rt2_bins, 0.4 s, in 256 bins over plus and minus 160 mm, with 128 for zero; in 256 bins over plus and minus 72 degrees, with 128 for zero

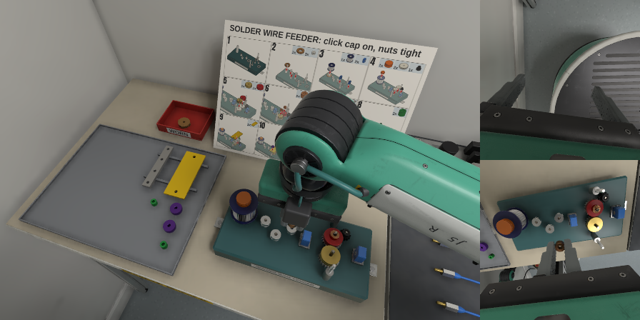R 468 -214 1005, 0 0 -100, -10 -99 -1, 15. L 185 246 433, 16 -1 -99, -20 -98 -2, 110. Camera 262 -185 1434, 58 16 -80, 22 -97 -3

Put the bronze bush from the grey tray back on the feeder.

0 121 72 99 128 128 128 255 128 128 128 128 128 128 0
